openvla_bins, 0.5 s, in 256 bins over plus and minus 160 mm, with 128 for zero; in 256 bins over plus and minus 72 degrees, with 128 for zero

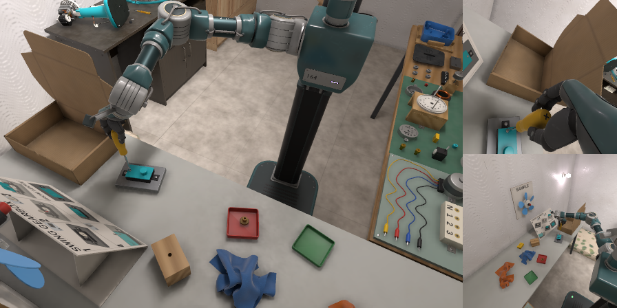R -341 -52 877, -4 67 74, -76 -50 41, 22, tips 16 27 124, 24 63 125, 6 64 125, -10 43 56, -22 42 51. Base. Camera 1645, 5 -65 -76

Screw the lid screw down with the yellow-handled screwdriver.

128 127 127 127 128 128 18 128 128 128 128 128 128 128 128 128 128 128 128 128 128 128 128 128 128
